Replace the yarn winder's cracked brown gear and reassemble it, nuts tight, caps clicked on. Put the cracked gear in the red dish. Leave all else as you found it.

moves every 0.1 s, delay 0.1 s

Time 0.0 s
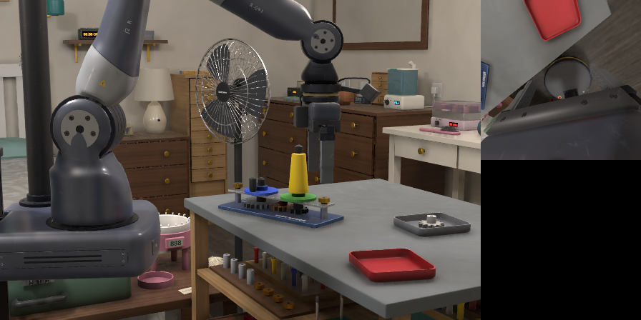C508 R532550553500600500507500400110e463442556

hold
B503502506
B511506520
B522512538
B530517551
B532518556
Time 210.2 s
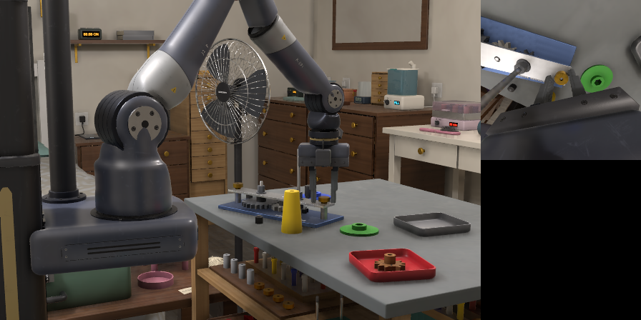C508 R544580636500600500600500495033e496458606

R500500499500444500500
R499499499500447500467
R499499499500467499500
R499499499500489499500
hold
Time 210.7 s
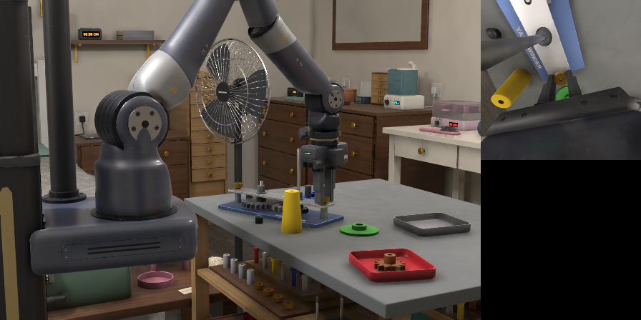C508 R544580636501600500572499570023e496458606

R499500499500504500500
R499500499500524500500
R499500499500546500500
R499500499501555500500
R499500499501556500500
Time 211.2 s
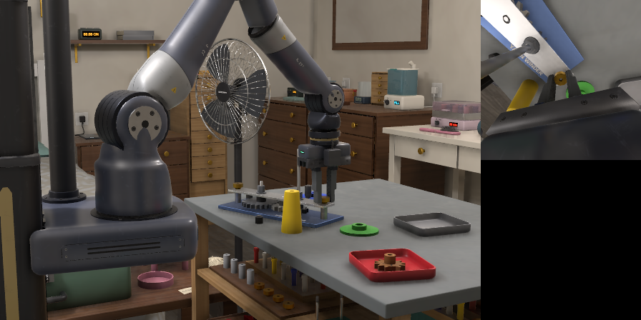C508 R544580636501600500595499531023e496458606

R499500499501557500500
R499500499501557500500
R499500499501557500500
R499500499501557500500
R499500499501557500500
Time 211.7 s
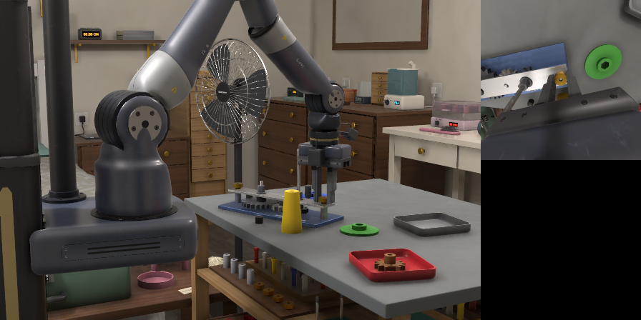C508 R544580636500600499573499432023e496458606

R499500499501557500500
R499500499501558500500
R499500499501557500500
R499500499501556500500
R499500499501557499500
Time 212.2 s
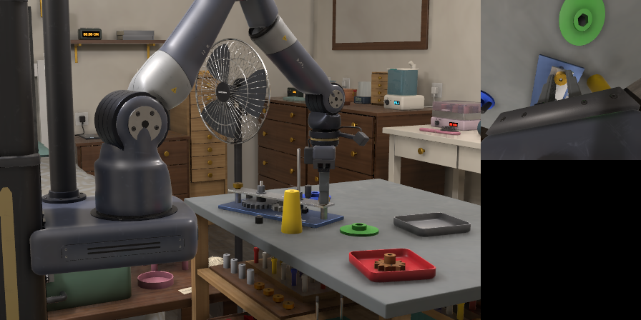C508 R544580636500600499476499403023e497458606

R499500499501557499500
R499500499501558499500
R499500499501558499500
R499500499501557499500
R499500499501557499500
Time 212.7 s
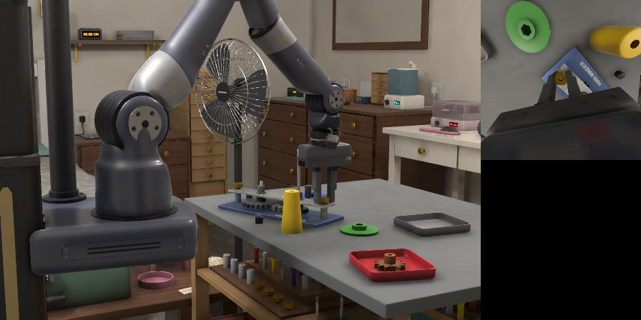C508 R544580636500600499403500476023e497458606

R499500499501557499500
R499500499501556499500
R499499499501553499500
R499499499501534500500
hold
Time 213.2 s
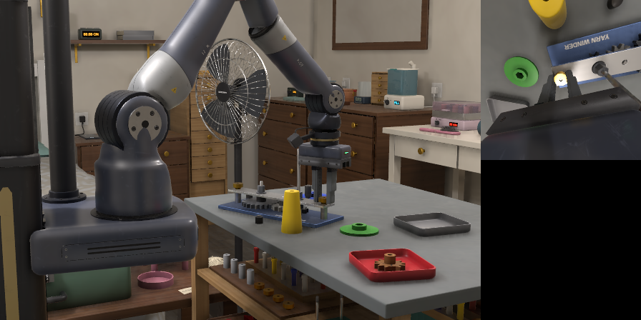C508 R544581636500600500427500568023e497458606

R499499499500502500500
hold
hold
R499499499500500500510
hold
hold
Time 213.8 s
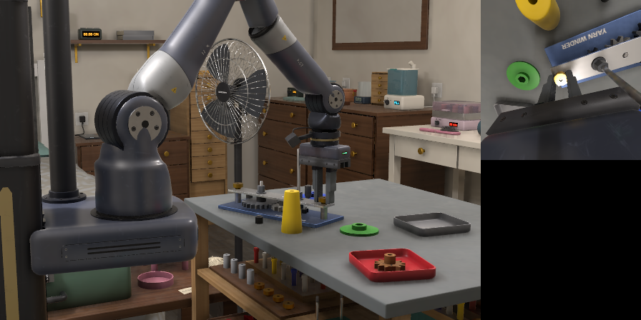C508 R544581636500600500430500572026e497458606

hold
R499500499501496500500
R500500499500476500500
R500499499500455500500
R500499500500445500500
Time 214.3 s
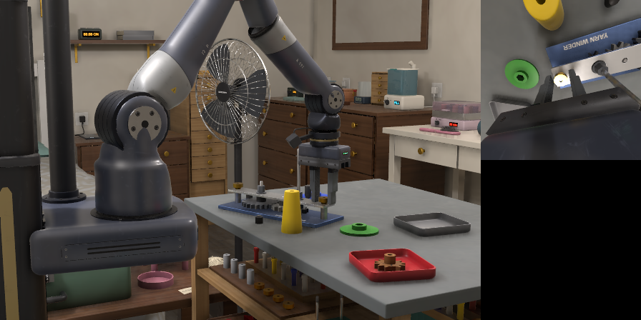C508 R544581636500600500420500561033e497458606

R499499499500443500500
R499499499500443500500
R500499500500443500500
R500500500500443499500
R499500499500444500500
